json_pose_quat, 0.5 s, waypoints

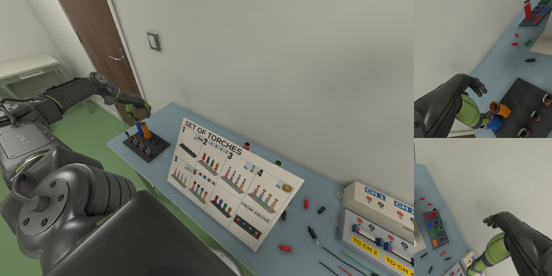R 489 -129 532, -1 -1 -100, 86 50 -1, 96, tips 15 -12 123, 21 106 124, 4 106 125, -13 107 122, -28 104 102. L 344 662 150, 0 0 -100, -94 34 0, 42, tips 15 -18 124, 24 -75 125, 6 -75 125, -10 -40 66, -21 -39 60. Base. Head 38 47. Camera 85 52 620, 54 42 -73, 62 -79 0
{"right": {"position": [0.489, -0.129, 0.532], "rotation": [0.000, 0.499, 0.867, -0.006], "gripper": 0.096, "thumb": [0.015, -0.012, 0.123], "index": [0.021, 0.106, 0.124], "middle": [0.004, 0.106, 0.125], "ring": [-0.013, 0.107, 0.122], "little": [-0.028, 0.104, 0.102]}, "left": {"position": [0.344, 0.662, 0.150], "rotation": [0.000, 0.577, -0.817, 0.000], "gripper": 0.042, "thumb": [0.015, -0.018, 0.124], "index": [0.024, -0.075, 0.125], "middle": [0.006, -0.075, 0.125], "ring": [-0.010, -0.040, 0.066], "little": [-0.021, -0.039, 0.060]}, "base": [0.000, 0.000, 0.000], "head": [0.662, 0.819]}

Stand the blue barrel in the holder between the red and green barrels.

{"right": {"position": [0.489, -0.129, 0.531]}, "left": {"position": [0.332, 0.715, 0.131], "rotation": [0.000, 0.633, -0.774, -0.002], "gripper": 0.041, "thumb": [0.015, -0.019, 0.124], "middle": [0.006, -0.076, 0.125]}}
